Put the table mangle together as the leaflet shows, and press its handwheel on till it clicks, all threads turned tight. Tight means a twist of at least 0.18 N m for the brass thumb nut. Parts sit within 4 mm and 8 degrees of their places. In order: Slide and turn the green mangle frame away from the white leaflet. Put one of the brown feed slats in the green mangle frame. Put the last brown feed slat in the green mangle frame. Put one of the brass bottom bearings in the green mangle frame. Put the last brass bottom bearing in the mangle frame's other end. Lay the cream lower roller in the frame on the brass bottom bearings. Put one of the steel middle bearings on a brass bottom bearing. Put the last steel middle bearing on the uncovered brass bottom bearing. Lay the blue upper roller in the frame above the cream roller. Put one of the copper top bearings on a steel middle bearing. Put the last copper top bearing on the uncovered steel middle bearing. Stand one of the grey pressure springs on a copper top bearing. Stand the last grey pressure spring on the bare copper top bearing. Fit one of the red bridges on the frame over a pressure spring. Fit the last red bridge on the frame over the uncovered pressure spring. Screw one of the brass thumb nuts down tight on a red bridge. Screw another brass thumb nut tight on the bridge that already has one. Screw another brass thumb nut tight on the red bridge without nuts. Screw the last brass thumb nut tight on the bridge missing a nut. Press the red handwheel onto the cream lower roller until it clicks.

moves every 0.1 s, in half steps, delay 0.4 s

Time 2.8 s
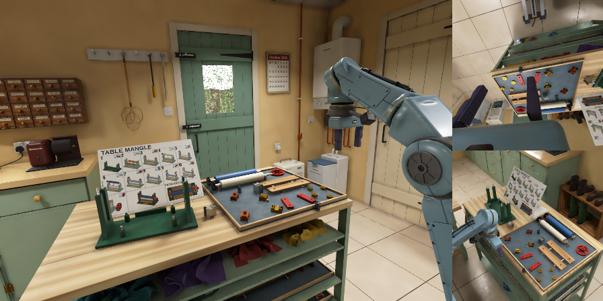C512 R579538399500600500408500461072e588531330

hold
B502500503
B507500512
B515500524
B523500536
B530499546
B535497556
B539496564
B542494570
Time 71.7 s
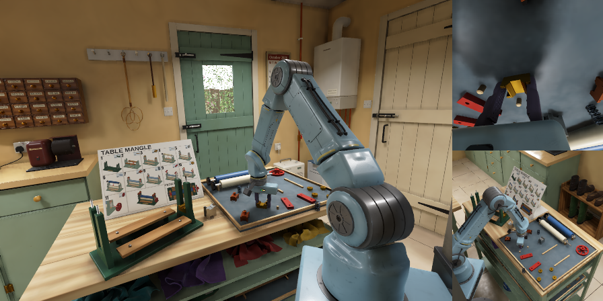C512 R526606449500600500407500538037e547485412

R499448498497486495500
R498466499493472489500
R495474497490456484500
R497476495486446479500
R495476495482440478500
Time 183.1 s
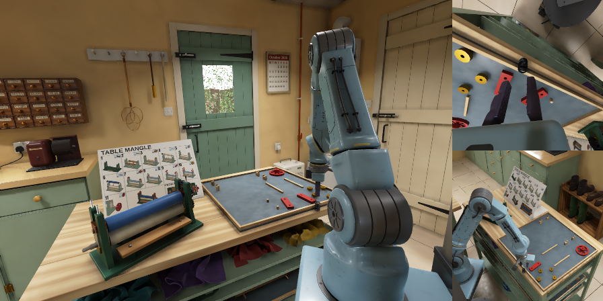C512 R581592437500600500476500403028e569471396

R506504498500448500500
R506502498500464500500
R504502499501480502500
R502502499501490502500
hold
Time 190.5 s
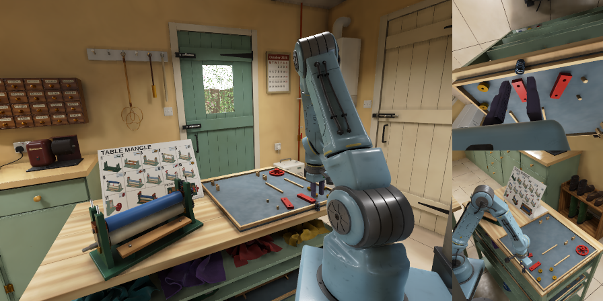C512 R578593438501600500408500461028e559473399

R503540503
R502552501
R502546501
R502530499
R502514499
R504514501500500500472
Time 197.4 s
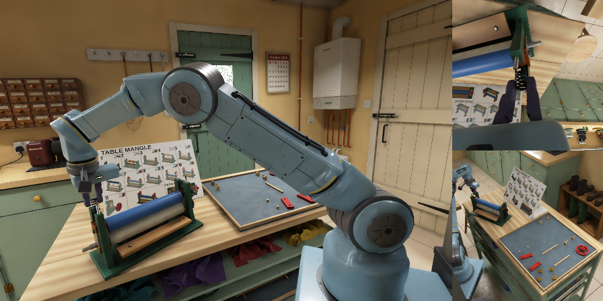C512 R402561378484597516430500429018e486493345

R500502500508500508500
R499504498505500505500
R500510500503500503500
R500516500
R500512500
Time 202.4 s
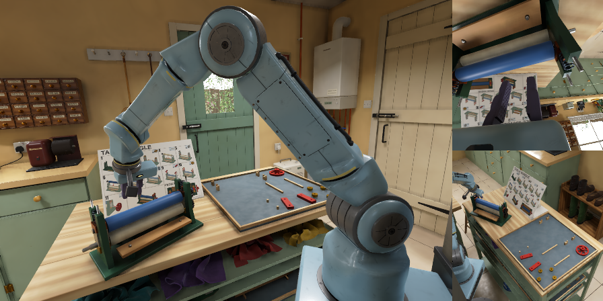C512 R432564392474593525423496436028e506474346

R611526552488518495500
R613526553488518495500
R611526554488520495500
R611526552488520493500
R613526551488520493500
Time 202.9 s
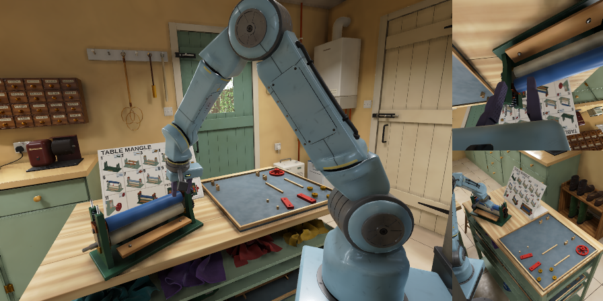C512 R460570406480596519415493448035e518468357

R613526553490518494500
R614526555490518494500
R611526554490518492500
R609526552492518492500e513512548
R613526551492518492500
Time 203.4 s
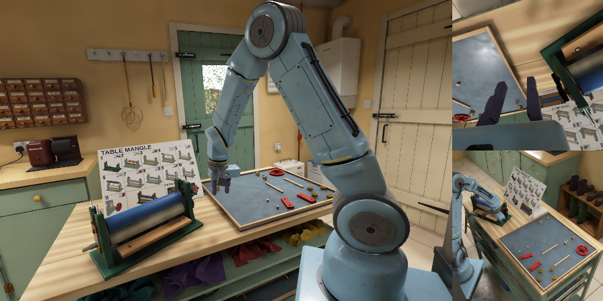C512 R491578420488599511406492466035e527467370

R611524552492516494500
R611526554494516493500
R611526554494514493500
R601528548497512495500
R585526540497508497500
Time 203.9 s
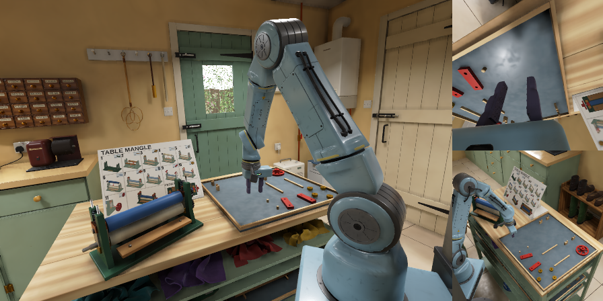C512 R521585435495600504402496483035e533471385

R559522528
R534516518
R515510509
hold
R500500500500502500500
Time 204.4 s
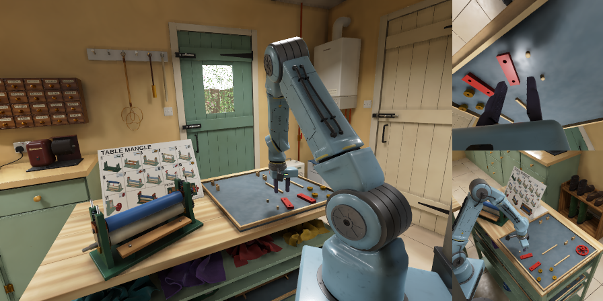C512 R548592448500600500400500493035e541477400

hold
hold
hold
R500510500
R502524499
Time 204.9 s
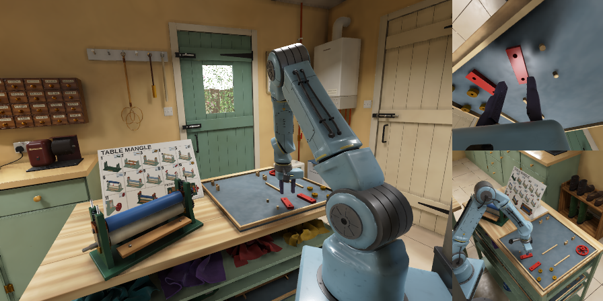C512 R551594450500600500400500494035e542478402

R502542499
R502552499
R502548499
R500532500
R502514499
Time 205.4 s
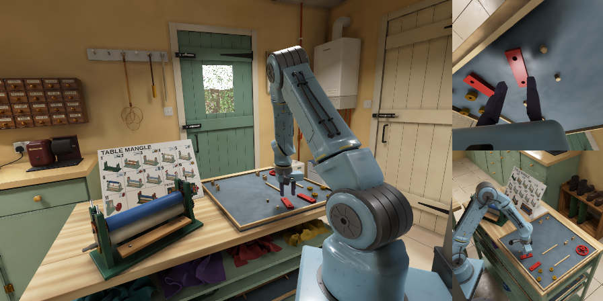C512 R551600450500600500400500494035e542481405

R504504499
hold
hold
R500500500500500500465
hold
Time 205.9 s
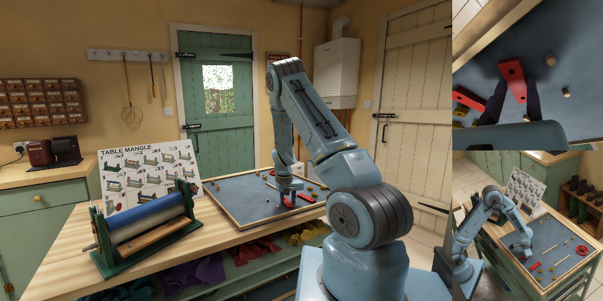C512 R552606450500600500400500494035e543485410

hold
hold
hold
hold
hold
hold
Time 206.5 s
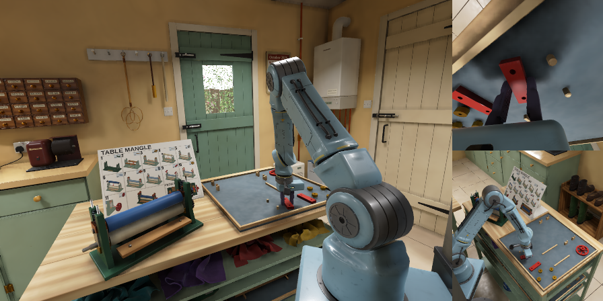C512 R552606450500600500400500494026e543485410

R500488500
R500474500
R496450499500498500500
R487428497500494500500
R471414493500490500500
R456414491500486500500
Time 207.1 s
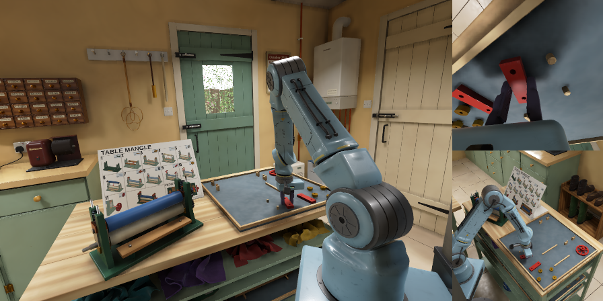C512 R552602450500600500400500494025e543483409

R439420489500484500500
R426428486500482500500
R419440482500480500500
R414452481500480500500
R408458480500478500500
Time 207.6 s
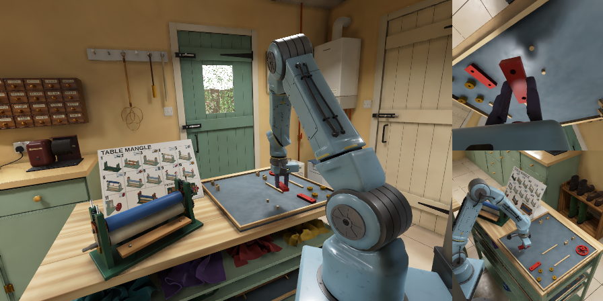C512 R543582448500600500401500484025e540472392

R404464480500478500500
R404470480500478500500
R401474478500478500500
R404480480500478500500
R401480478500478500500
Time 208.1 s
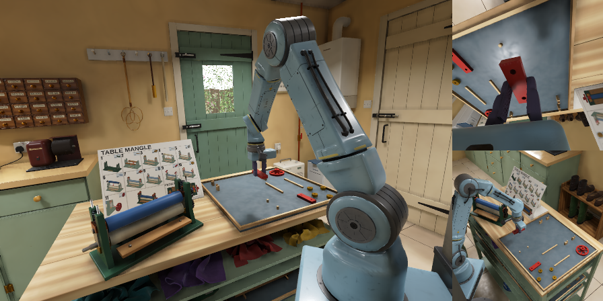C512 R516568442500600500407500463025e535468380

R399482477500478500500
R401482478501478502500
R404482480501480502500
R401480478500482500500
R399480477500482500500
